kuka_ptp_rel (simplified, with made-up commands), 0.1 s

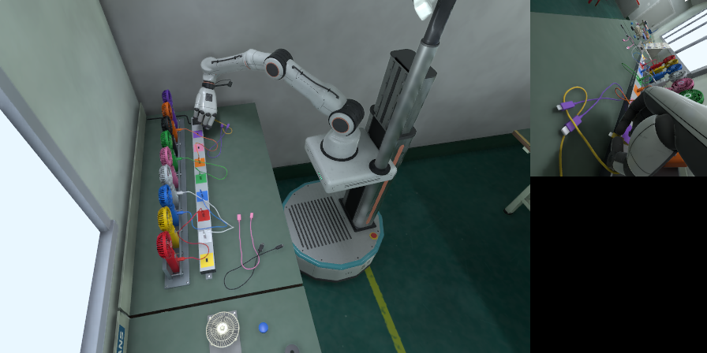R joints 47 61 54 -107 -101 59, 628 -388 37, 36 2 -93, 6 100 5, 0, tips 25 52 155, 26 80 157, 9 62 98, -14 58 87, -30 57 79. Torso joints 479. Base. Camera 633 906 1137, -15 -62 -77, -97 25 -1

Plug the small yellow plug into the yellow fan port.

PTP_REL {A1 0.02, A2 0.20, A3 0.37, A4 -0.37, A5 0.82, A6 -0.93}
